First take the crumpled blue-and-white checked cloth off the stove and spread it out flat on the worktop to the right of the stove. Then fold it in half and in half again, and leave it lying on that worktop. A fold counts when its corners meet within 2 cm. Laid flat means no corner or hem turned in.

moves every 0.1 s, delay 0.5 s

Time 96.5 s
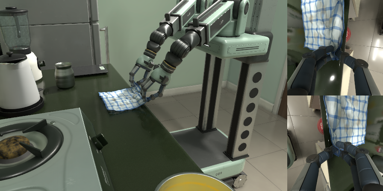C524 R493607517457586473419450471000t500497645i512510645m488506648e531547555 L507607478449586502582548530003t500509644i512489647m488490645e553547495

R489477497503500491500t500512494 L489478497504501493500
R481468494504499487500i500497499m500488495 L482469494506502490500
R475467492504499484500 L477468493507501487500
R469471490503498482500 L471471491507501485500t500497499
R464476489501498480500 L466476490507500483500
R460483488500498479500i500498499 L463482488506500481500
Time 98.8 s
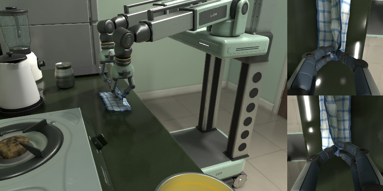C524 R465600508507598480406500465000t500497645i512510645m488506648e479537538 L481600470493598519594500534003t500509645i512489647m488491645e505537474

R491512497 L490512496499499499500
R486518496502500500500 L486518495498499499500
R484520496502500501500 L484520495
R485519496 L485519495498500499500
R487517497501500501500 L487517495498500499500
R491511498 L491511497
L495506498
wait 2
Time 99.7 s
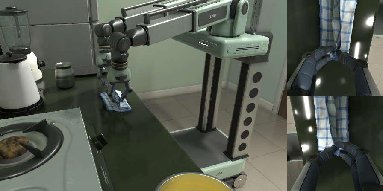C524 R461606507507598482406500465000t500497645i512510645m488506648e474542535 L477606468494598518594500535003t500509645i512489647m488491645e499543473

hold
Li500504499m500500501
Rt500503497i500501500m500494496 Lt500501500i500501499m500497501
Rt500490499i500507501m500506498 Lt500508501i500494500m500492502
Rt500481500i500511502m500514499 Lt500513501i500490500m500488501
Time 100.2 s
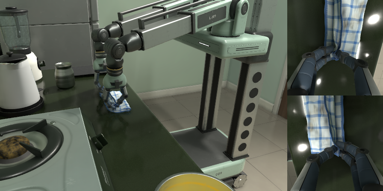C524 R458610506506598483406500465000t500497645i512510645m488506648e472545534 L474610467495598517594499535003t500509645i512489647m488490645e497545472

Rt500479501i500510502m500517500 Lt500512500i500490500
Ri500507501m500513500 Lt500508500
Rt500494500m500506500 Lt500503500
Rt500499500
hold
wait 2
